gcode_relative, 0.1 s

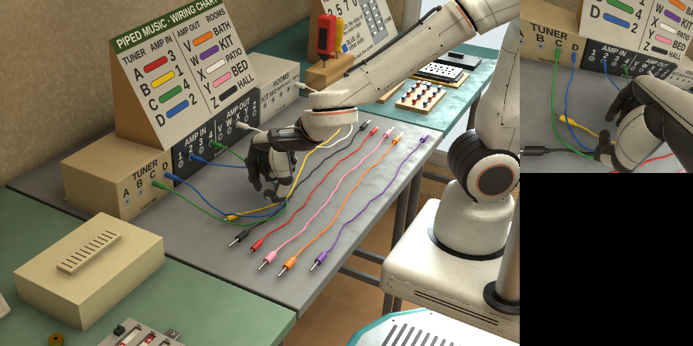R 462 186 32, 9 16 -98, 88 -47 1, 7, tips 24 46 154, 25 87 157, 9 61 105, -14 57 94, -30 56 85. Base. Camera -146 1181 800, 45 -73 -52, -85 -53 0

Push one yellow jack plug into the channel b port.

G91 G1 X3.0 Y7.3 Z-5.4 A0.1 B0.0 C-1.4 S7.1
